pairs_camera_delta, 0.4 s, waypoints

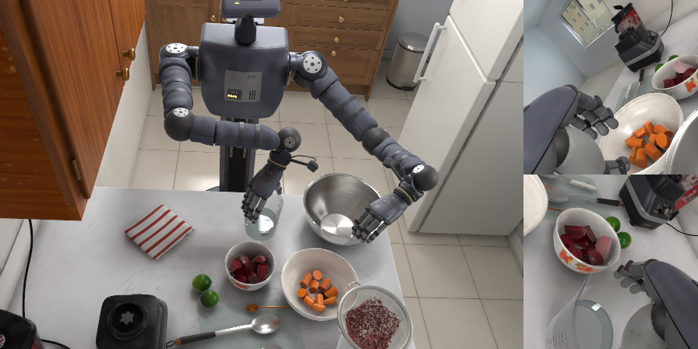R 12 98 1424, -7 68 73, -60 56 -58, 96, tips 15 -24 116, 21 112 121, 4 109 123, -13 107 121, -28 104 102. L 280 157 1304, -41 77 48, 71 -6 70, 35, tips 15 -22 124, 21 -72 126, 4 -72 125, -12 -73 122, -27 -75 109. Camera 1235, 8 -68 -73

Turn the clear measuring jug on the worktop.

R: position x=+0 y=+1 z=+2 rotation rx=-2.0 ry=+17.9 rz=+19.7 thumb thumb_x=+1 thumb_y=+3 thumb_z=+1 index index_x=-2 index_y=-10 index_z=+3 middle middle_x=+0 middle_y=-2 middle_z=+0 ring ring_x=+1 ring_y=-5 ring_z=+2 little little_x=+0 little_y=+1 little_z=+0 | L: position x=+0 y=+0 z=+0 grip=-1 thumb thumb_x=+0 thumb_y=+0 thumb_z=+0 index index_x=+0 index_y=+0 index_z=+0 middle middle_x=+0 middle_y=+1 middle_z=+0 ring ring_x=+0 ring_y=+0 ring_z=+0 little little_x=+0 little_y=+0 little_z=+0
